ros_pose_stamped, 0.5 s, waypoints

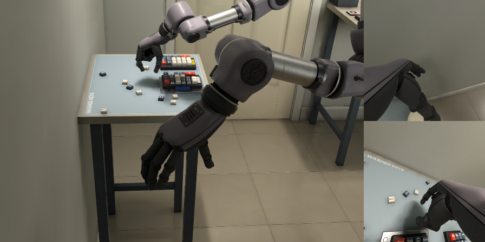R 313 -376 63, 0 0 -100, 76 -65 0, 19, tips 15 23 125, 22 69 126, 5 43 74, -11 40 66, -27 37 59. L 487 386 215, 0 0 -100, -100 0 0, 96, tips 15 12 123, 26 -105 124, 5 -106 125, -16 -106 122, -40 -102 103. Base. Camera 724 992 700, -32 -80 -51, -94 35 4
right_pose: {position: {x: 0.3125, y: -0.3757, z: 0.0630}, orientation: {x: -0.908, y: -0.420, z: 0.000, w: 0.000}}
right_gripper: {position: 0.0187}
right_thumb: {thumb_x: 0.0152, thumb_y: 0.0226, thumb_z: 0.1246}
right_index: {index_x: 0.0225, index_y: 0.0694, index_z: 0.1257}
right_middle: {middle_x: 0.0050, middle_y: 0.0433, middle_z: 0.0738}
right_ring: {ring_x: -0.0113, ring_y: 0.0404, ring_z: 0.0659}
right_little: {little_x: -0.0270, little_y: 0.0375, little_z: 0.0593}
left_pose: {position: {x: 0.4867, y: 0.3860, z: 0.2147}, orientation: {x: -0.707, y: 0.707, z: 0.000, w: 0.000}}
left_gripper: {position: 0.0960}
left_thumb: {thumb_x: 0.0150, thumb_y: 0.0120, thumb_z: 0.1231}
left_index: {index_x: 0.0259, index_y: -0.1054, index_z: 0.1244}
left_middle: {middle_x: 0.0050, middle_y: -0.1062, middle_z: 0.1253}
left_ring: {ring_x: -0.0161, ring_y: -0.1063, ring_z: 0.1217}
left_little: {little_x: -0.0397, little_y: -0.1020, little_z: 0.1032}
base: {forward: 0.0000, left: 0.0000, turn_left: 0.000}

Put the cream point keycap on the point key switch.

right_pose: {position: {x: 0.3897, y: -0.4059, z: 0.0322}, orientation: {x: -0.924, y: -0.382, z: -0.001, w: -0.001}}
right_gripper: {position: 0.0183}
right_thumb: {thumb_x: 0.0154, thumb_y: 0.0226, thumb_z: 0.1245}
right_index: {index_x: 0.0227, index_y: 0.0695, index_z: 0.1258}
right_middle: {middle_x: 0.0050, middle_y: 0.0440, middle_z: 0.0732}
right_ring: {ring_x: -0.0116, ring_y: 0.0409, ring_z: 0.0654}
right_little: {little_x: -0.0271, little_y: 0.0377, little_z: 0.0590}
left_pose: {position: {x: 0.4869, y: 0.3861, z: 0.2145}, orientation: {x: -0.707, y: 0.707, z: 0.000, w: 0.000}}
base: {forward: -0.0002, left: -0.0001, turn_left: 0.000}
